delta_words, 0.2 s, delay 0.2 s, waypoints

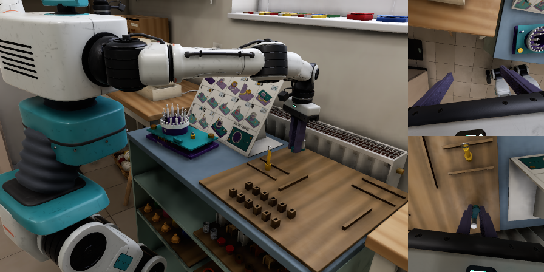R 319 463 942, 0 100 0, -36 0 93, 19. L -388 230 1255, 0 100 0, 79 0 -61, 128. Base. Camera 1236, 1 41 91, 100 -1 0

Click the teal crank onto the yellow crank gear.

R left 70 up 70 near 30 cw 13 close 11 L right 0 B500500500
